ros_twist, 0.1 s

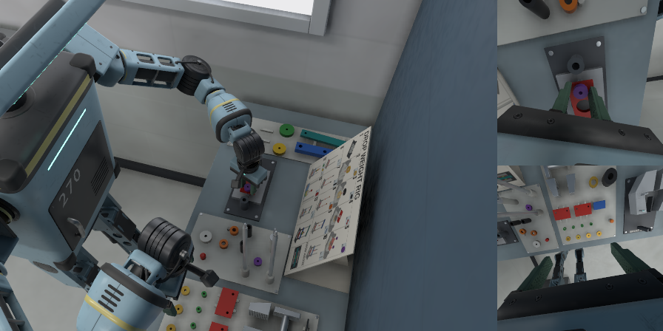R 387 -192 312, 0 0 -100, 0 -100 0, 110. L 442 240 59, 0 0 -100, -89 45 0, 32. Base. Camera 593 -460 1182, -12 57 -81, 98 22 1

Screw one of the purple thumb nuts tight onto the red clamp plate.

right_twist: {linear: {x: 0.000, y: 0.000, z: 0.000}, angular: {x: 0.00, y: 0.00, z: 0.00}}
right_gripper: {position: 0.110}
left_twist: {linear: {x: 0.000, y: 0.000, z: 0.000}, angular: {x: 0.00, y: 0.00, z: 2.03}}
left_gripper: {position: 0.032}
cmd_vel: {linear: {x: 0.000, y: 0.000}, angular: {z: 0.00}}
